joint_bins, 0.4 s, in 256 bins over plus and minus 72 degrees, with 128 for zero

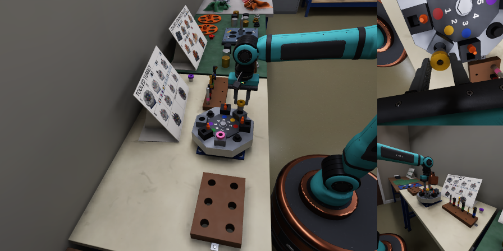R joints 7 -12 110 0 82 86, 529 -60 974, 0 -1 -100, 100 -5 0, 33. Camera 557 710 1573, 19 -70 -69, -98 -19 -7

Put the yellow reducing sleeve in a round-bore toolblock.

128 128 129 128 127 128 51
